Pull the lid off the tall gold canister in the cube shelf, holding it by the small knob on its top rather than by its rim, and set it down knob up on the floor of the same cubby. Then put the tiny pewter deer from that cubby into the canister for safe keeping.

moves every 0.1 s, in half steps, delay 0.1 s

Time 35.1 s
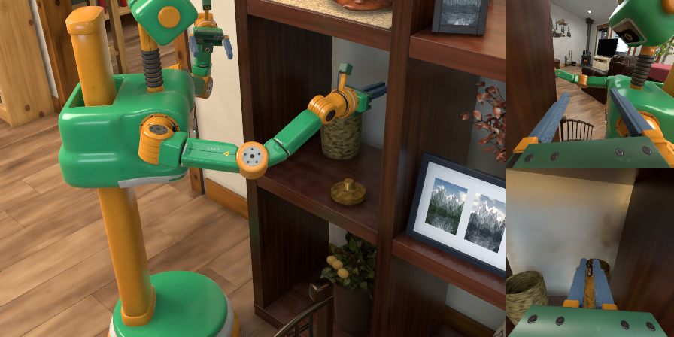C531 R578664613574509567567500426012e491676550 L468648638517508402403482482080e449693694

hold
hold
R508500506502506498500
R519500511504512494500
R527500515506516494500
R531500515506518494500
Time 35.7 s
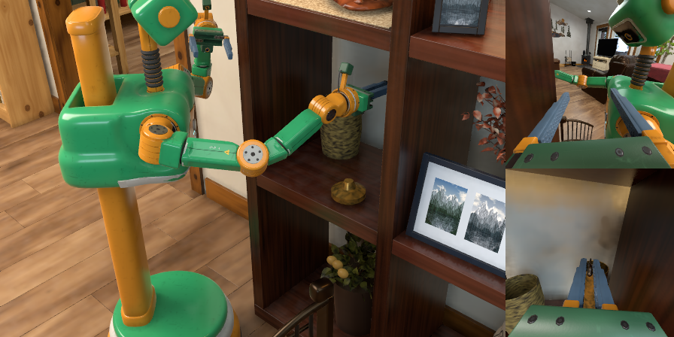C531 R580664615577507564564500423012e491676553 L468648638517508402403482482080e449693694

R531500513506520494500
R527498511504518494500
R522500507504518494500
R516506505502516496500
R510516504500512500500
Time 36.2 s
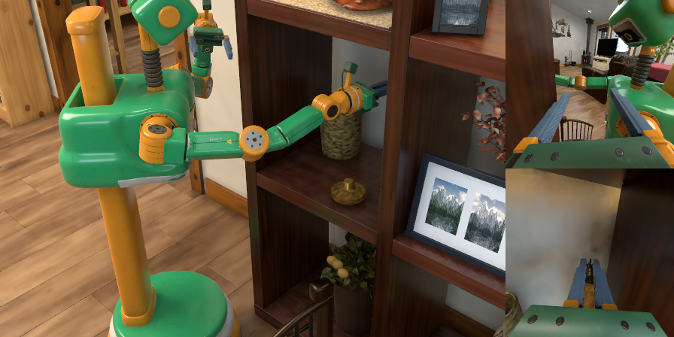C531 R588665618586501550550500414012e491673566 L468648638517508402403482482080e449693694

R506526502500508502500
R502532500498506504500
R500534498496504506500
R498530498498504506500
R496522498498502504500
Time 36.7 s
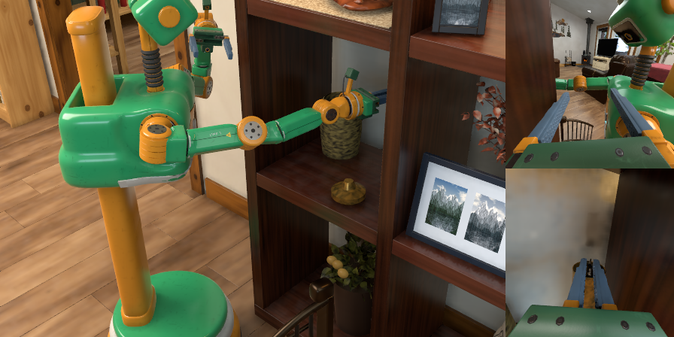C531 R591673620590503544544500410012e490671573 L468648638517508402403482482080e449693694

R496512498
hold
hold
hold
R496498496500500500528
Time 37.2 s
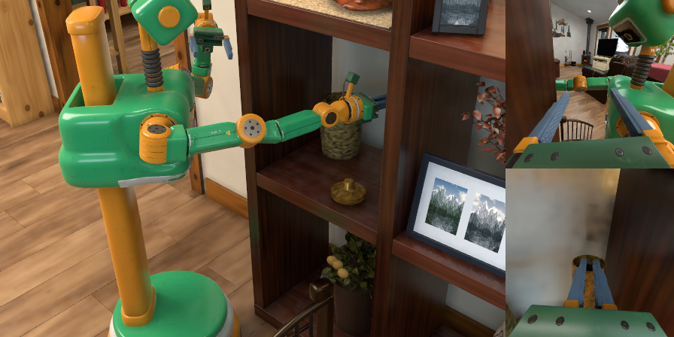C531 R591676620590506543543500410012e489670574 L468648638517508402403482482080e449693694

hold
hold
R496500498
hold
hold
